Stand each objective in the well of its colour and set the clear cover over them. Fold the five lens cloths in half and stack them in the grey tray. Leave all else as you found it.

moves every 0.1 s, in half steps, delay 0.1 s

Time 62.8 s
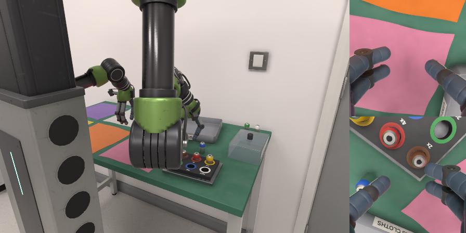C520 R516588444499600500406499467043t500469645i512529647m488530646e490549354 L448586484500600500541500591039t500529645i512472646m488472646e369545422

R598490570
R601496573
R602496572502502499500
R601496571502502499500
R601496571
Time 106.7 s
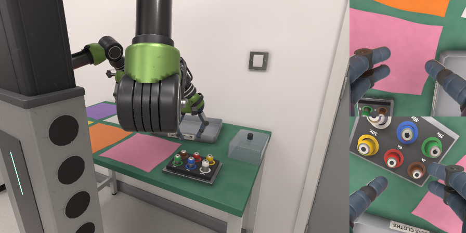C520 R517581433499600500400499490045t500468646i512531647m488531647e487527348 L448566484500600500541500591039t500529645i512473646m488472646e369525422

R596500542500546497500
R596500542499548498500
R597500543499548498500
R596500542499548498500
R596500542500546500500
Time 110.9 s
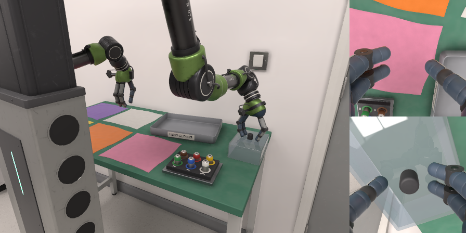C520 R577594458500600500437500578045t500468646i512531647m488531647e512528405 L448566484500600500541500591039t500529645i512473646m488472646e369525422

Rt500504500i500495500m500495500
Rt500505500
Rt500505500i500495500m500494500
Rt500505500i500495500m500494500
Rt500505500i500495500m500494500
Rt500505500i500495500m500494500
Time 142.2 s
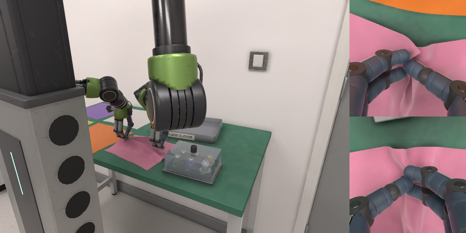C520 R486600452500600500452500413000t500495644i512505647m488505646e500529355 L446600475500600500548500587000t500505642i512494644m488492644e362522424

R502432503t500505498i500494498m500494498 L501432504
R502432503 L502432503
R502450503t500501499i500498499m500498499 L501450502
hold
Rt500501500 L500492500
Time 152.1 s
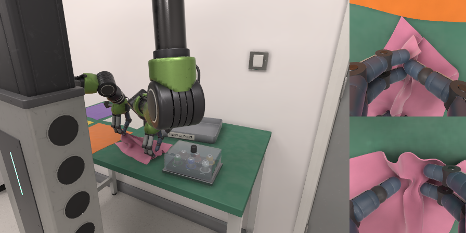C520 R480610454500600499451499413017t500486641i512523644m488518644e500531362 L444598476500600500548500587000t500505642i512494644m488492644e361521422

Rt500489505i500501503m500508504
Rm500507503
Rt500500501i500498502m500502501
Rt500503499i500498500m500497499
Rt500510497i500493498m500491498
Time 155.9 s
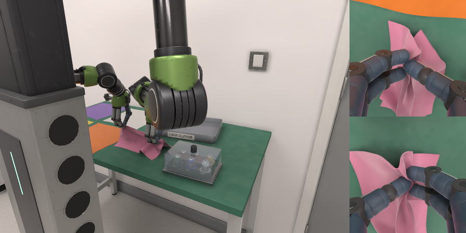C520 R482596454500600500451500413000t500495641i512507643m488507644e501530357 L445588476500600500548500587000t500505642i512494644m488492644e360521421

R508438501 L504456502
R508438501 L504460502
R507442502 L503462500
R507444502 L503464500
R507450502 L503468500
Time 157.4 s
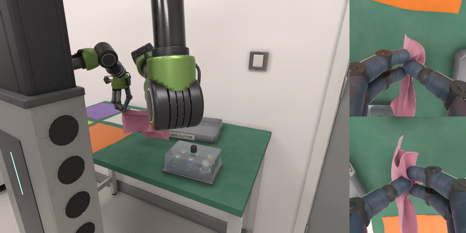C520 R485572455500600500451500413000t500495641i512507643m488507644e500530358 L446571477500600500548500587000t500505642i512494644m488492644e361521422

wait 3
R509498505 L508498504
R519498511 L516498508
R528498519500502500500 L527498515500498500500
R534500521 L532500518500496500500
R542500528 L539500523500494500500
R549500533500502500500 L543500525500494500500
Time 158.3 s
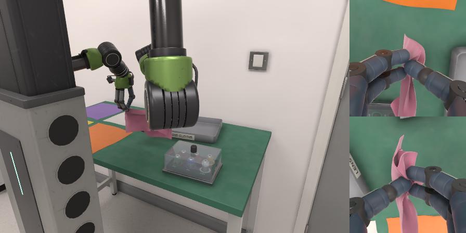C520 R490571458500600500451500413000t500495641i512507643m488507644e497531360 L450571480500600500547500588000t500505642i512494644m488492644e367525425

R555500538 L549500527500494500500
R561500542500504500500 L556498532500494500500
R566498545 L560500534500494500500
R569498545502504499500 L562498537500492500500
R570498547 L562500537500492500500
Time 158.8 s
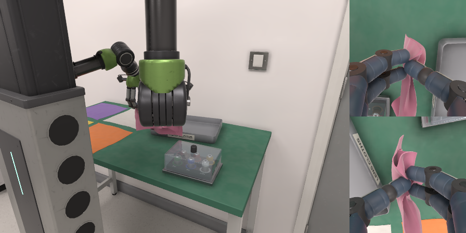C520 R502571467499600499449499414000t500495641i512507643m488507644e493532368 L462571486500600500543500590000t500505642i512494644m488492644e380530432

R569498545502504499500 L561498536500492500500
R565500543 L557498531500494500500
R559498540 L553498529500494500500
R554498536 L549498527502494499500
R552498533500502497500 L547498527502494499500
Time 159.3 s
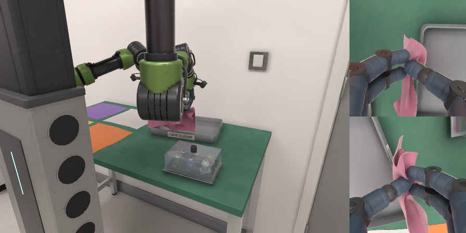C520 R516572477499600500447499415000t500495641i512507643m488507644e493533379 L474571494500600499539501592000t500505642i512494644m488492644e394533439

R547498531 L541498524500494500500
R543498529502504499500 L540500522
R540498525 L536500520500496500500
R536498523 L532498518502496499500
R530498519500502500500 L528498516
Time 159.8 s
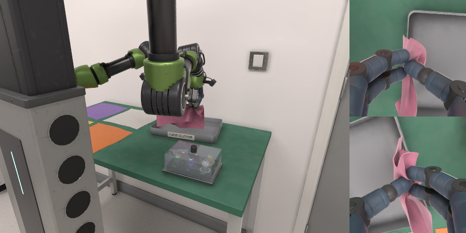C520 R525572483500600500446500416000t500495641i512507643m488507644e495533387 L483572499500600499535501594000t500505642i512494644m488492644e403533443

R526498517 L523498513500496500500
R524498514 L520498512
R520500512 L516500510
R512506509 L511508507
R507516505 L505516503
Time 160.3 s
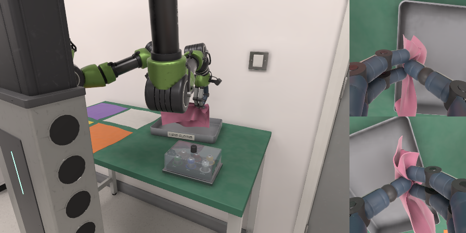C520 R531572487500600500445500416000t500495641i512507643m488508644e496533391 L488572502500600499533501594000t500505642i512494644m488492644e408533446

R504524505 L501524504
R501530504 L499532506
R502536506 L499536506
R503538508 L501540507
R504540512 L501540512
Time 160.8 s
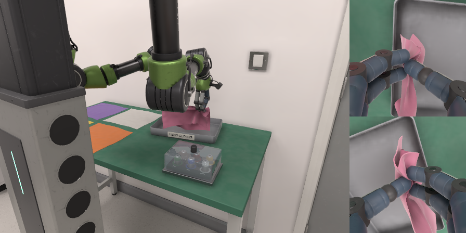C520 R532578488500600500445500416000t500495641i512507643m488508644e497532392 L489577503500600499533501594000t500505642i512494644m488492644e408533446

R505538516 L505538516
R506534521 L506534521
R509530524 L507530525
R511528527 L508528529
R509526528 L508528529
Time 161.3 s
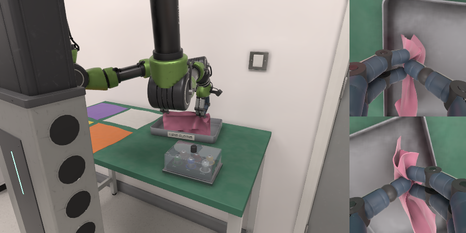C520 R533585493500600500445500416000t500495641i512507643m488507644e498532396 L491585507500600499533501594000t500505642i512494644m488492644e410533448

R509528528 L508528529
R511526530 L509528528
R509528528 L511528530
R511526530 L508528529
R509528528 L509528531
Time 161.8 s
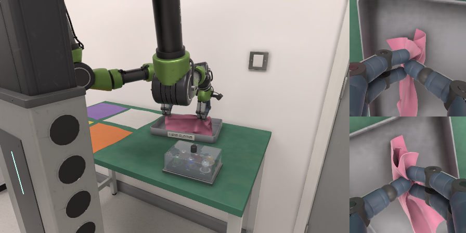C520 R535592499500600500445500416000t500495641i512507643m488507644e500530403 L493591514500600499533501594000t500505642i512494644m488492644e415532451

R511526530 L508528529
R509528528 L508528529
R511526530 L508526529
R509528528 L508526529
R509526528 L509526528
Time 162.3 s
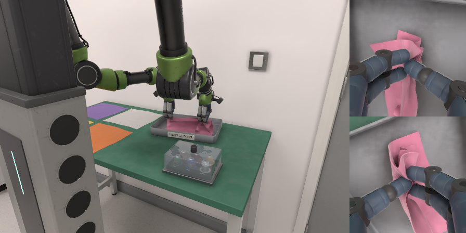C520 R538598506500600500445500416000t500495641i512507643m488508644e502528410 L495598520500600499533501594000t500505642i512494644m488492644e419531455

R511526527 L509528528
R511526527 L509528528
R509526528 L509528531
R509526528 L508526529
R509522528 L508524529
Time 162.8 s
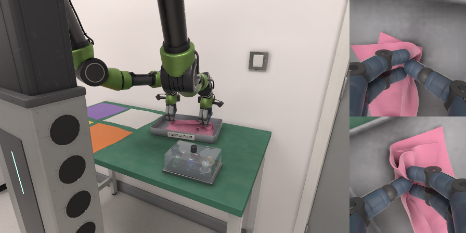C520 R540604512500600500445500416000t500495641i512507643m488507644e505524419 L497604527500600499533501594000t500505642i512494644m488492644e425529460

R509520528 L508520527
R510514525 L508514527
R509510524 L509510524
R508506519 L506506521
R505504516 L505504516
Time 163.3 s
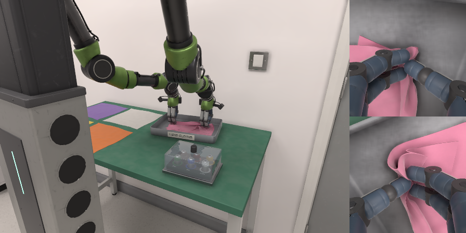C520 R542608518500600500445500416000t500495641i512507643m488508644e508520427 L499608533500600499533501594000t500505642i512494644m488492644e429526465

L503502510
R502500503
R500498500
hold
hold
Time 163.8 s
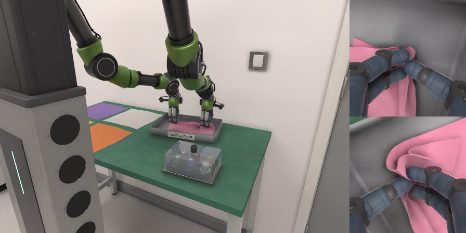C520 R542608520500600500445500416000t500495641i512507643m488508644e508518429 L500608534500600499533501594000t500505642i512494644m488492644e430526466

Rt500512494i500491496m500488494 Lt500490495i500509496m500508497
Rt500500499i500501500m500498499 Lt500501500i500499500m500499500
Rt500486504i500512503m500511502 Lt500515503i500487502m500488502
Rt500481504i500516503m500515502 Lt500519503i500484502m500485502
Rt500483504m500515502 Lt500517503i500484502m500486502
Rt500492502m500508501 Lt500508501i500488501
Ri500504501m500503500 Li500492501m500495501
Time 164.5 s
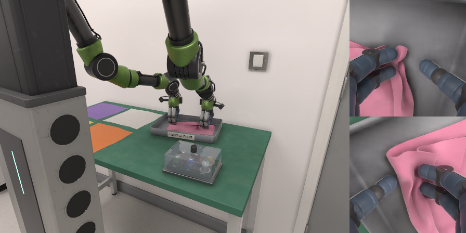C520 R543608520500600500445500416029t500476645i512522646m488523647e508518429 L500608535500600499533501594029t500524645i512477646m488478646e430526466

Ri500503501
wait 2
Li500499500
Li500501500
Lm500499500
R499500496 Li500501500m500501500
Li500501500
Li500502500
Li500502500
Li500502500
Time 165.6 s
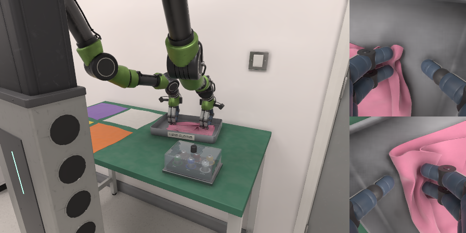C520 R542608520500600500445500416030t500476646i512523647m488523647e508519429 L500608534500600499533501594030t500524645i512477647m488477647e430526466

Li500502500
Ri500502500
R500492500t500495499i500508500m500505500 L498492501t500505500i500495500m500494500
R501480502i500509500 L500480503i500494500
R499462498t500496500i500509500 L499464498m500494500
R495448491i500502500 L496450488i500498500m500498500
R490440477i500498500 L491440476m500501500
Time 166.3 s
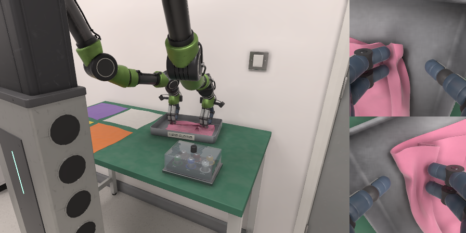C520 R543604520500600500445500416042t500471645i512532646m488528647e508520426 L500604535500600499533501594041t500529645i512472647m488471647e429526465

R486438463 L486440463
R484440454i500497500 L483440455
R483442450 L482444451
R484448454 L484446454
R485452458 L485452458
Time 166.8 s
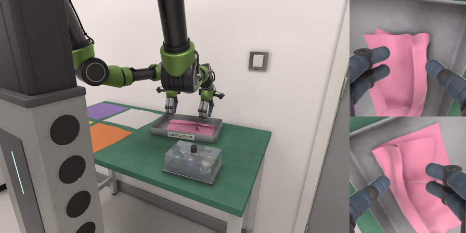C520 R540591511500600500445500416040t500471646i512528646m488528647e504527414 L497591526500600500533500594040t500529645i512472647m488472647e422530458

R487460464 L487460464500500500500
R489466470 L489468470
R493476478 L491476479
R495486487 L495486487
L498492494
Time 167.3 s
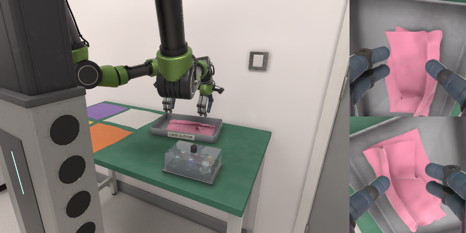C520 R538585505500600500445500416040t500471646i512528646m488528647e502529408 L495585520500600500533500594040t500529645i512472647m488472647e418531454

hold
hold
hold
hold
R501508507t500503500i500499500m500498500 L502510503t500495500i500505500m500505500
R501522517500498500500t500511497i500493498m500492498 L506524508
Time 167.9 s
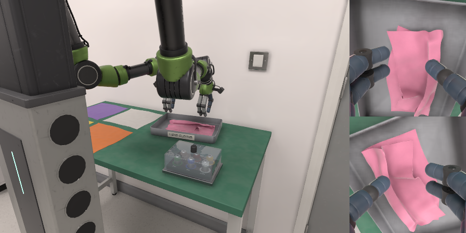C520 R538585505500600500445500416040t500471646i512528646m488528647e502529408 L495585520500600500533500594040t500529645i512472647m488472647e418531454

R501536527500496500500t500503500i500498500m500498500 L510540515i500505500m500505500
R500546533500494500500t500510497i500492498m500492498 L513548520i500502500m500502500
R501550537500492500500t500497501i500500501m500500501 L514552522t500492498i500506498m500507498
R501550537502492499500t500497501 L514552522t500498500i500502500m500502500
R500550536502494499500 L512552519t500493498i500506499m500506499
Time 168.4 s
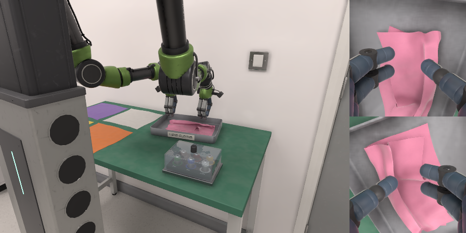C520 R538593512500600499448499414027t500478644i512522646m488522646e504526416 L498594524500600499533501594024t500521644i512479646m488480646e422530458

R501550530502496499500 L508552514t500500501i500500501m500500501
R500548520500496500500 L506546508t500502501i500499501m500498501
R500544513 L504542505
R498538504 L503534500m500498500
R498532501 L500530500
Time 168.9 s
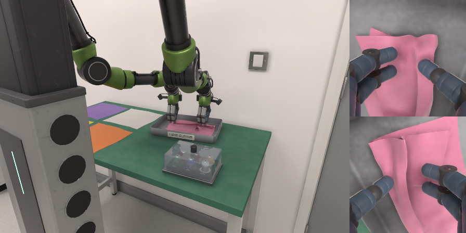C520 R538604517500600499451499413031t500475645i512524646m488523647e506522423 L500604527500600499533501594024t500521645i512480647m488480647e426528461

R499524498 L499522498
R499516498 L499518498
R499512498 L499512498
R500510497 L499510498
hold
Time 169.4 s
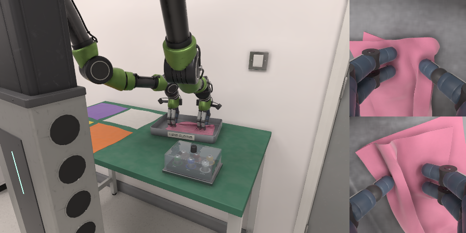C520 R538609517500600499451500413031t500475645i512524646m488523647e506521425 L500608527500600500533500594025t500521645i512479647m488479646e427528461

hold
Lt500501500i500499500
Rm500501500
hold
Lt500502501
hold
Rm500501501
Rt500497500i500502501m500503501 Lt500504501i500497501m500497501
R499502496i500503501 L497504500t500505501i500496501m500496501
R499502493t500495501i500505501m500505501 L498504501t500507501i500494501m500494501
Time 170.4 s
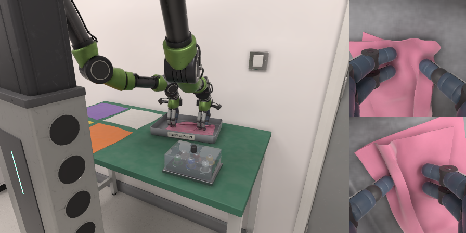C520 R538609517500600499451500413033t500474645i512524646m488524646e507521425 L500608527500600500533500594027t500523645i512479646m488478647e427528461

Ri500505501m500506501 L500504503t500507501i500493501m500494500
R500504490t500494500i500507500m500508500 L500504503t500509501i500491501m500492500
Ri500507500 L500504503m500493500
R500504490t500495499i500508500m500508500 Lt500509500i500491500m500493500
Rt500496500i500507501 L498504504m500498500
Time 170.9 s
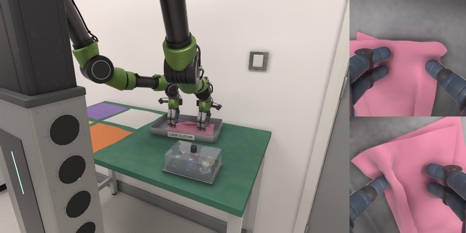C520 R539609517500600500451500413046t500467645i512530646m488531646e506522424 L500608528500600500533500594043t500531646i512471646m488469647e428527462

R501502492t500497500i500508501m500507501 Lt500508500i500491500m500499500
R501502492t500499500 L498504504
R500502490t500497500i500507500m500506500 L498504504t500508500i500492500m500497500
R500504490i500506500m500505500 L498504504i500493501
Rt500496500i500506500m500506500 L498504504t500508500i500492501m500495500
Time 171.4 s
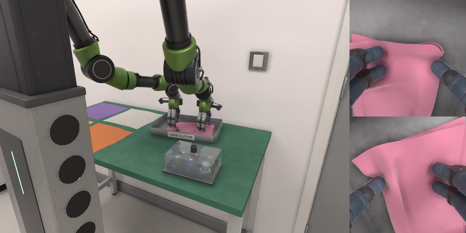C520 R539609516500600500451500413055t500465645i512537646m488537646e506522423 L500608529500600500533500594056t500538645i512464646m488467646e428527463

R501502492 Lm500495500
R501502492t500496500i500505500m500505500 L498504501t500500501i500493500m500494500
R500502490t500499501m500504501 L498504501t500496500m500495500
R500502490t500499501i500504501m500504501 L498502504t500498500i500493501m500494500
L498502504m500495500
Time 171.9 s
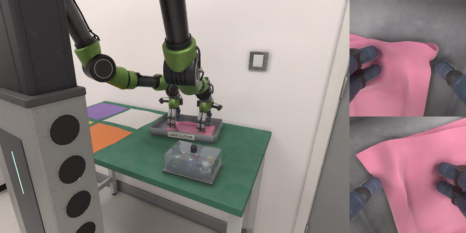C520 R539609515500600499451500413063t500461646i512542646m488541647e506523422 L501609530500600499533501594063t500540645i512458646m488460646e429527464

Rt500501499m500502500 Li500496501
R499504493t500505499i500496500m500496500 Li500498500m500500501
Rt500509498i500492499m500492499 Li500500501m500503500
Rt500511498i500489499m500490499 Li500501501
Rt500508499 Li500502501m500503500
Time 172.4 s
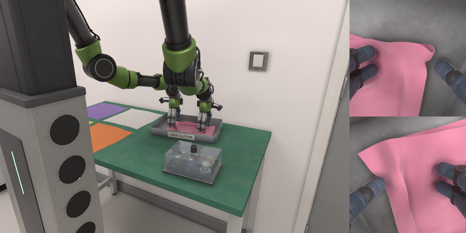C520 R539609514500600499451499413050t500469644i512537646m488536646e506523422 L501608531500600499533501594065t500540645i512457647m488459646e429526464

Ri500494500m500494500 Li500502500
Ri500496500 L497504500i500503500
Rt500500501 Li500504500
hold
Rt500499501 Li500504501
Ri500499501 Li500505501
R499500498 L497500500
R499488498t500498501i500501501m500501501 L497490500i500505500
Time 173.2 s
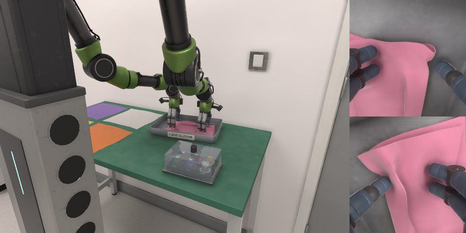C520 R539609514500600499451499413041t500472645i512531646m488531646e506523422 L501608531500600499533501594063t500540645i512459647m488461647e430526464

R500476497t500494501i500503501m500503501 L498476497i500505500
R498456494t500492500i500504500m500504500 L495454494
R499438488t500499500i500498500m500498500 L493436485502502499500t500496500i500505500m500504500
R494428477502502499500 L486428473500506500500t500495500i500506500m500505500
R494426467 L480428462500508500500t500495500m500505500
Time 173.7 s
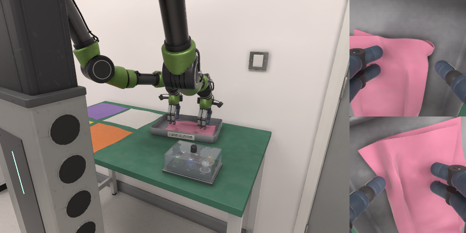C520 R539602513500600500451500413048t500467646i512532647m488532646e504525417 L500601530500600500534500594057t500538645i512466647m488463647e425528461

R492430461500504500500 L477432457500510500500t500495500m500505500
R493434462 L477436457500510500500t500498500m500501500
R493442465498504501500 L480442462500510500500t500494499i500506499m500504499
R494450469 L484450467500508500500t500497500i500501500m500503500
R495458474 L486460473498506501500t500495499i500504499m500505499
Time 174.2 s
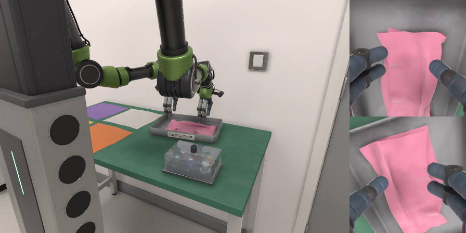C520 R538588506500600500449500414044t500469646i512530647m488530646e502529408 L496587522501600500540500592044t500532645i512472647m488468646e418531454

R495466481500502500500 L487468477498504501500t500500501i500498500m500501500
R497478487 L492478483
L495488491500502500500
Lt500501500
hold
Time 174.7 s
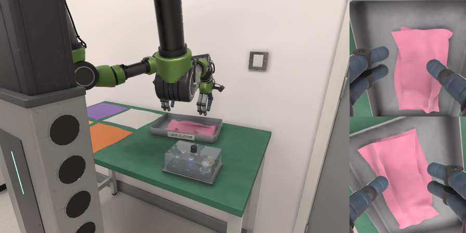C520 R537582503500600500448500415044t500469646i512530647m488530646e501530405 L494582518500600500543500591043t500531646i512470646m488470646e416532453

hold
hold
hold
B499506500
B498517500
B497530500
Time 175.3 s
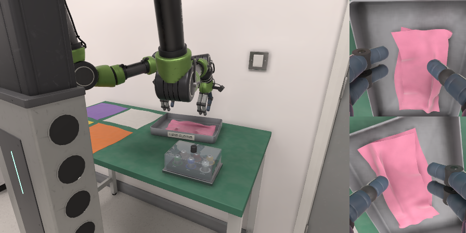C520 R536583504500600500448500415044t500469646i512530647m488530646e499530407 L493582519500600500543500590044t500531646i512470647m488470646e413532454

R490496503 B497541501
B496551501
L492500503 B495559501
L497500500500500500500 B494563501
B494565502
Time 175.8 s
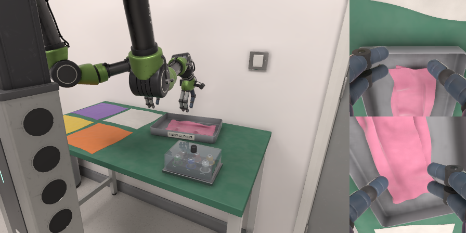C520 R511582518500600500448500414044t500469646i512530647m488530646e475530420 L468582533500600500542500591044t500531646i512470647m488470646e390532467

B494565501
B494563501
B494557501
B495550501
B496540501
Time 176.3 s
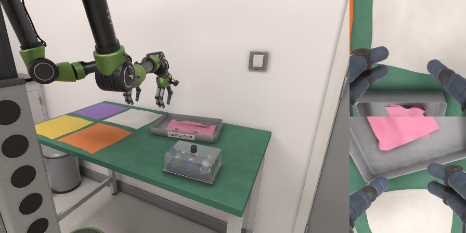C520 R483582533500600500449500414044t500469646i512530647m488530646e448530435 L440582548500600500542500591044t500531646i512470647m488470646e363532481

B498529501
B499516501
hold
hold
L502498496
